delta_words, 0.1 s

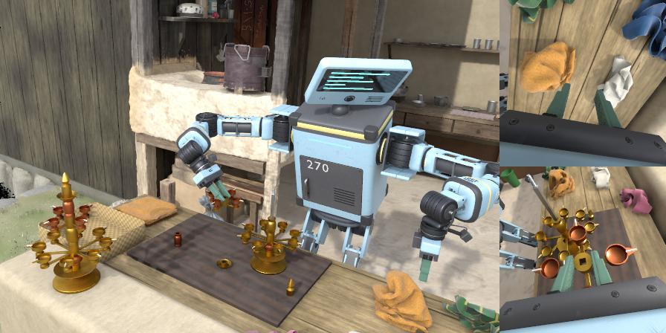R -65 622 1363, 64 68 -36, -49 0 -87, 28. L 530 663 995, 1 100 0, -42 1 -91, 43. Base. Camera 900, 2 34 94, 100 -5 0

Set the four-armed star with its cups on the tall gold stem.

R right 19 up 48 away 21 cw 1 close 28 L right 1 B500500500
